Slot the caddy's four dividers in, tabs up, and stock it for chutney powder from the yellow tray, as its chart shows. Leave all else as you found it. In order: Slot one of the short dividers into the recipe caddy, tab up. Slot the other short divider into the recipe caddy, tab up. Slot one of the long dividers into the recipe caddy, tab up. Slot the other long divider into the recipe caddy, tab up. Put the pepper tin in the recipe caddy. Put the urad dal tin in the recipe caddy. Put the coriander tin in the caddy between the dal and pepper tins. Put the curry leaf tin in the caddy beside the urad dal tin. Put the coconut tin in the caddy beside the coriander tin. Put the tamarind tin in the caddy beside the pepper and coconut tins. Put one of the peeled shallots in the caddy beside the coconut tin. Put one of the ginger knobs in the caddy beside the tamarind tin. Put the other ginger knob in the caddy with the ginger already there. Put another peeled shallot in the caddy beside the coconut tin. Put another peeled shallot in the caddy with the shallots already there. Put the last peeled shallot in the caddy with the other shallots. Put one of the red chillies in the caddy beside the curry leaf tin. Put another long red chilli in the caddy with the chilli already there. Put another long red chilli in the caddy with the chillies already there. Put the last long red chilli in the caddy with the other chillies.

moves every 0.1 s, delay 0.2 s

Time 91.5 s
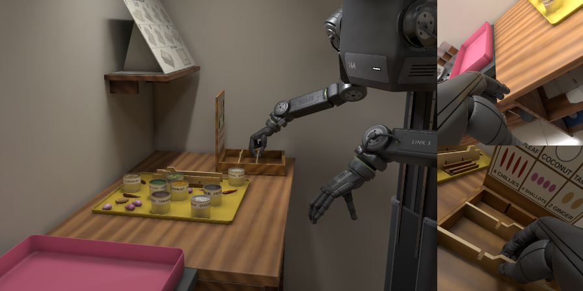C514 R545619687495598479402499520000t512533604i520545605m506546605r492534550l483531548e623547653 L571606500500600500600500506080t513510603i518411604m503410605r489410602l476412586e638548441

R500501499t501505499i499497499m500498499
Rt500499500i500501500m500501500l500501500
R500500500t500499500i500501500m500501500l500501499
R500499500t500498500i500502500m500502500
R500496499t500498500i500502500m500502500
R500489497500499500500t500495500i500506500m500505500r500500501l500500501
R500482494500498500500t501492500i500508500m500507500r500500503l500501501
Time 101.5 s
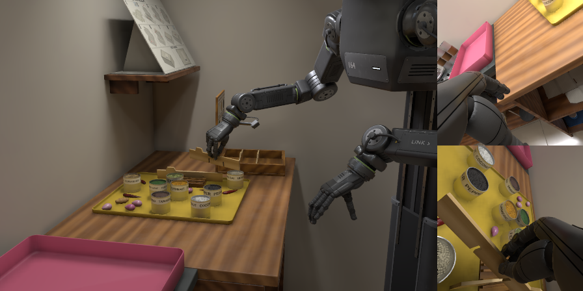C514 R505604629482596520427500432000t512534604i521546606m505547606r492534550l483531548e598548657 L571606500500600500600500506080t513510603i518411604m503410605r489410602l476412586e638547441

R534496507501528500500
R534496507501527500500
R534497506501527500500
R533497507501527500500
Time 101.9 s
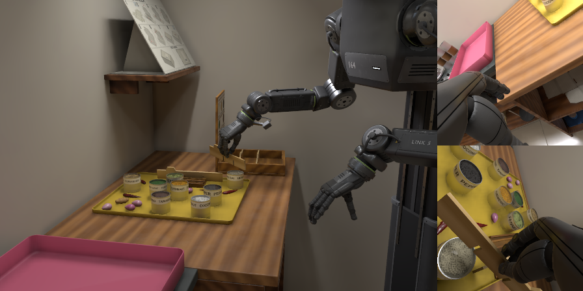C514 R515603631488596524410500457000t512534604i521546606m505547606r492534550l483531548e613554649 L571606500500600500600500506080t513510603i518411604m503410605r489410602l476412586e638547441

R533497507500527500500
R531497509500527500500
R528498511500527500500
R524499514501527501500e518507471
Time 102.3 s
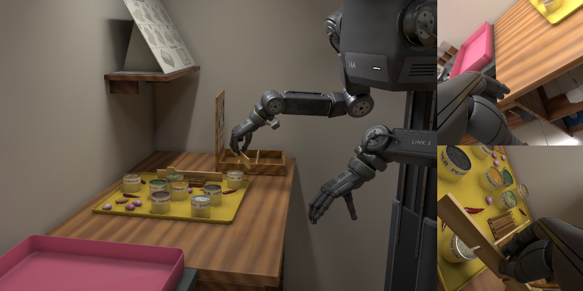C514 R526601633495596527401499484000t512534604i521546606m505547606r492534550l483531548e624559637 L571606500500600500600500506080t513510603i518411604m503410605r489410602l476412586e638547441

R520500518501527502500e513501485
R516501522501527502500e508499494
R512501526501527503500e503499499
R508502529502527503500e497501500
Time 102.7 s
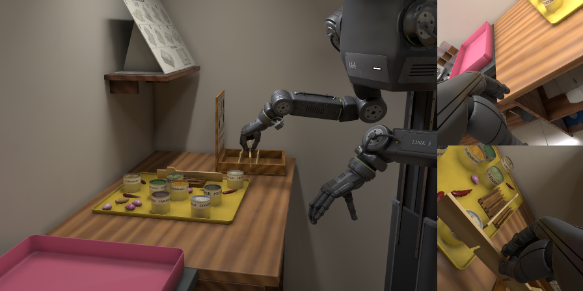C514 R534601637502596527401498513000t512534604i521546606m505547606r492534550l483531548e631561627 L571606500500600500600500506080t513510603i518411604m503410605r489410602l476412586e638547441

R505502532502527504500e493506496
R502502534503527504500e489508495
R501502536503527503500e486507500
R500502536503527503500e482507500
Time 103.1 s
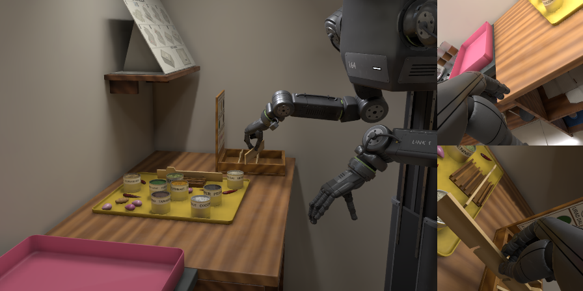C514 R537601646507596527409495541000t512534604i521546606m505547606r492534550l483531548e631561627 L571606500500600500600500506080t513510603i518411604m503410605r489410602l476412586e638547441

R500502537503527503500e480509498
R500502537503527503500
R500502537503527502500
R500502537503527501500
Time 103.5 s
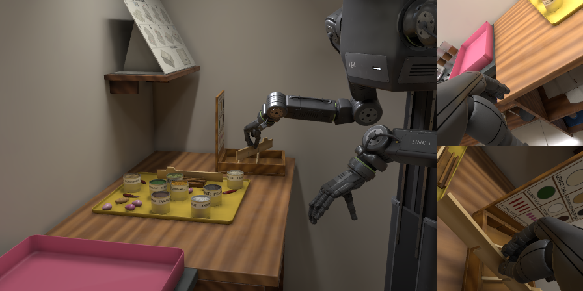C514 R538602657511596527425490566000t512534604i521546606m505547606r492534550l483531548e626563627 L571606500500600500600500506080t513510603i518411604m503410605r489410602l476412586e638547441

R500502537503527500500e466514488
R500502538502527500500e458517476
R500502538501527500500e449519466
R500502537499527499500e440516464
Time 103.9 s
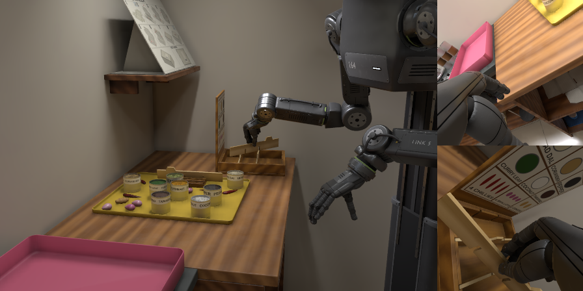C514 R538603669517595526447487584000t512534604i521546606m505547606r492534550l483531548e618567624 L571606500500600500600500506080t513510603i518411604m503410605r489410602l476412586e638547441

R500503536498526498500e435511469
R501504536497526498500e431503477
R501504536496526498500e430496487
R501503536495526499500e431490496
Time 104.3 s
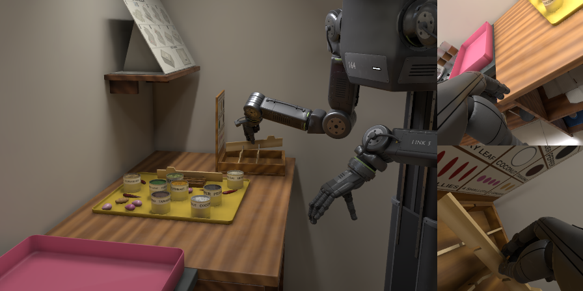C514 R538603681524595519474487596000t512534604i521546606m505547606r492534549l483531548e601572615 L571606500500600500600500506080t513510603i518411604m503410605r489410602l476412586e638547441

R500504534493524499500e434485505
R500509527492519500500e445483507
R500514519492513500500e458484507
R501513510494507500500e474489505
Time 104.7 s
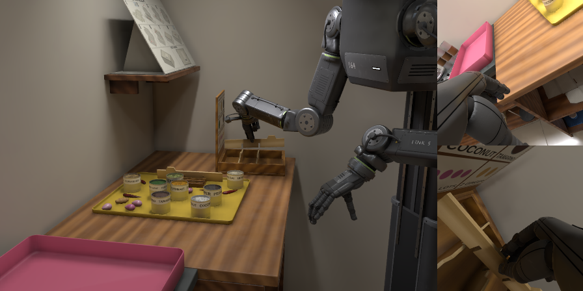C514 R538605692529595507501493600000t512534604i521546606m505547606r492534549l483531548e580570612 L571606500500600500600500506080t513510603i518411604m503410605r489410602l476412586e638547441

hold
hold
hold
hold
